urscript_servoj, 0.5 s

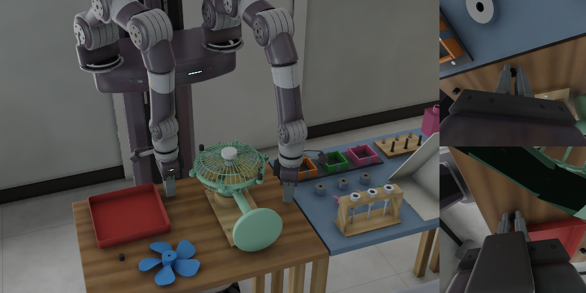R joints -24 48 41 95 -1 -4 -65, 328 -70 766, -1 0 -100, 100 0 -1, 14. L joints 8 62 24 77 0 18 -126, 472 247 768, -2 0 -100, 88 -47 -1, 14. Torso joints 764. Base. Camera 1607 -294 1792, -79 24 -56, 30 95 -3
servoj([-0.4184, 0.8308, 0.7180, 1.6646, -0.0260, -0.0667, -1.1307]) # right
rq_move(217) # right
servoj([0.1380, 1.0749, 0.4179, 1.3390, -0.0059, 0.3223, -2.1948]) # left
rq_move(217) # left
set_torso([0.764])
set_base([0.000, 0.000, 0.0000])

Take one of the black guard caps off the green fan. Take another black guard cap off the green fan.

servoj([-0.4185, 0.8683, 0.7210, 1.6328, -0.0305, -0.0798, -1.1258]) # right
rq_move(255) # right
servoj([0.1390, 1.1124, 0.4200, 1.3114, 0.0112, 0.3061, -2.2343]) # left
rq_move(255) # left
